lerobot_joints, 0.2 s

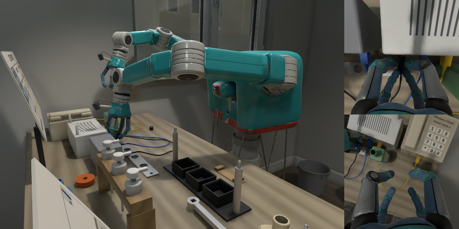R joints 117 50 -98 78 115 -64 145, 601 -139 198, 27 21 -94, -9 -97 -24, 45, tips 0 -29 123, 29 0 124, 0 29 123, -29 0 123. L joints 102 32 -94 72 -87 73 37, 588 97 46, 20 8 -98, 89 -43 15, 16, tips 0 17 122, 18 0 122, 0 -13 121, -10 0 122. Torso joints 300. Base. Camera 551 941 351, -20 -94 -27, -98 21 -1
{"right_j1.pos": 116.7, "right_j2.pos": 49.8, "right_j3.pos": -98.5, "right_j4.pos": 78.1, "right_j5.pos": 114.8, "right_j6.pos": -64.4, "right_j7.pos": 144.8, "right_grip.pos": 36, "right_thumb_x.pos": 0.0, "right_thumb_y.pos": -29.1, "right_thumb_z.pos": 123.2, "right_index_x.pos": 29.1, "right_index_y.pos": 0.0, "right_index_z.pos": 123.6, "right_middle_x.pos": 0.0, "right_middle_y.pos": 29.3, "right_middle_z.pos": 123.1, "right_ring_x.pos": -28.9, "right_ring_y.pos": 0.0, "right_ring_z.pos": 123.4, "left_j1.pos": 102.0, "left_j2.pos": 31.6, "left_j3.pos": -93.7, "left_j4.pos": 72.2, "left_j5.pos": -87.2, "left_j6.pos": 73.2, "left_j7.pos": 36.8, "left_grip.pos": 13, "left_thumb_x.pos": 0.0, "left_thumb_y.pos": 16.7, "left_thumb_z.pos": 121.6, "left_index_x.pos": 18.4, "left_index_y.pos": 0.0, "left_index_z.pos": 122.1, "left_middle_x.pos": 0.0, "left_middle_y.pos": -12.7, "left_middle_z.pos": 121.0, "left_ring_x.pos": -9.5, "left_ring_y.pos": 0.0, "left_ring_z.pos": 121.5, "t1.pos": 299.6, "forward.pos": 0.0, "left.pos": 0.0, "turn_left.pos": 0.0}

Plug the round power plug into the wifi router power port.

{"right_j1.pos": 116.7, "right_j2.pos": 49.8, "right_j3.pos": -98.5, "right_j4.pos": 78.0, "right_j5.pos": 114.8, "right_j6.pos": -64.5, "right_j7.pos": 144.7, "right_grip.pos": 36, "right_thumb_x.pos": 0.0, "right_thumb_y.pos": -29.2, "right_thumb_z.pos": 123.2, "right_index_x.pos": 29.2, "right_index_y.pos": 0.0, "right_index_z.pos": 123.5, "right_middle_x.pos": 0.0, "right_middle_y.pos": 29.4, "right_middle_z.pos": 123.0, "right_ring_x.pos": -29.7, "right_ring_y.pos": 0.0, "right_ring_z.pos": 123.3, "left_j1.pos": 101.9, "left_j2.pos": 31.2, "left_j3.pos": -93.6, "left_j4.pos": 70.8, "left_j5.pos": -87.1, "left_j6.pos": 73.3, "left_j7.pos": 35.7, "left_grip.pos": 1, "left_thumb_x.pos": 0.0, "left_thumb_y.pos": 11.6, "left_thumb_z.pos": 118.9, "left_index_x.pos": 7.5, "left_index_y.pos": 0.0, "left_index_z.pos": 117.1, "left_middle_x.pos": 0.0, "left_middle_y.pos": -4.2, "left_middle_z.pos": 117.2, "left_ring_x.pos": 0.7, "left_ring_y.pos": 0.0, "left_ring_z.pos": 116.7, "t1.pos": 299.7, "forward.pos": 0.0, "left.pos": 0.0, "turn_left.pos": 0.0}
